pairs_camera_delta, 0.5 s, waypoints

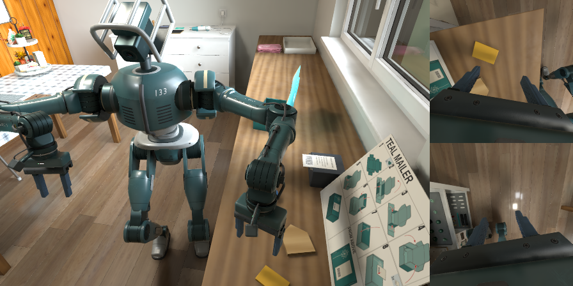R -461 143 780, 2 92 39, -100 2 2, 59. L 107 244 670, 3 84 54, -83 -28 48, 89. Base. Camera 694, -4 -83 -56

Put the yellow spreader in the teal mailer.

R: position x=+0 y=+0 z=+0 rotation rx=+0.1 ry=+0.0 rz=+0.0 | L: position x=+38 y=+53 z=-16 rotation rx=+1.7 ry=+8.0 rz=+4.5 grip=+7 | base forward=+0 left=+0 turn_left=+0.0
